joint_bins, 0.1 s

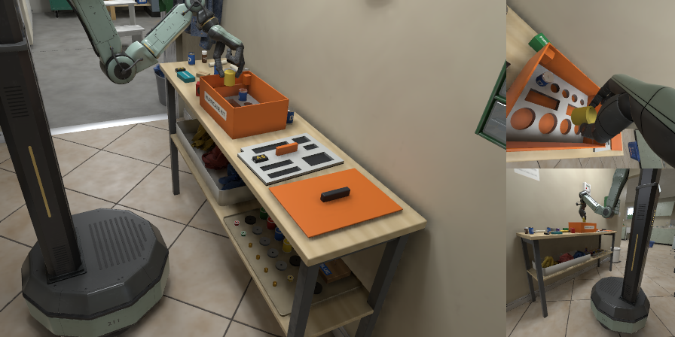R joints -6 10 119 -35 -99 4, 560 -77 970, -16 -38 -91, 93 -37 -1, 21, tips 20 29 148, 20 83 149, 8 54 76, -14 52 68. Torso joints 683. Base. Camera -27 -1326 1471, 41 72 -55, 89 -46 6

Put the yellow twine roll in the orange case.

138 127 125 131 133 128 12 128 128 128 128 128 128 128 128 128 128 128 128 128 128 128 128
